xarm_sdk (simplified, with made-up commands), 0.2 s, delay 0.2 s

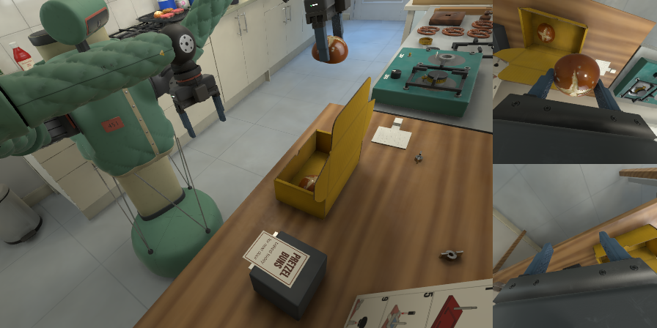R 538 144 1015, 18 0 -98, 0 100 0, 88. L 723 418 1160, 17 5 -98, -28 96 1, 73. Base. Camera 1126 -106 1402, -65 38 -66, 61 78 -15
right.set_servo_cartesian([538.0, 143.7, 1014.6, 179.9, 10.4, -179.8])
right.set_gripper_position(684)
left.set_servo_cartesian([722.5, 418.3, 1159.9, 179.7, 10.2, -164.0])
left.set_gripper_position(560)
base.move(0.0, 0.0, 0.0)

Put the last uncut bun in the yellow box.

right.set_servo_cartesian([542.0, 143.5, 1012.4, 179.9, 10.2, -179.9])
left.set_servo_cartesian([727.1, 418.1, 1157.0, 179.6, 10.0, -164.0])
left.set_gripper_position(556)
base.move(-10.0, 2.4, -0.5)
